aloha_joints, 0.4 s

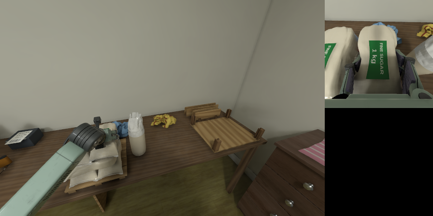R joints -73 76 68 130 122 82 -44, 759 73 181, 74 -6 -67, -7 -100 0, 74. Torso joints 601. Base. Camera 241 -33 597, 81 -32 -48, -37 -93 0
[-1.275, 1.327, 1.178, 2.261, 2.130, 1.435, -0.775, 0.62, 0.601, 0.000, 0.000, 0.000]

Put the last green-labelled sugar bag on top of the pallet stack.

[-1.288, 1.306, 1.207, 2.272, 2.159, 1.422, -0.772, 0.58, 0.601, 0.000, 0.000, 0.000]
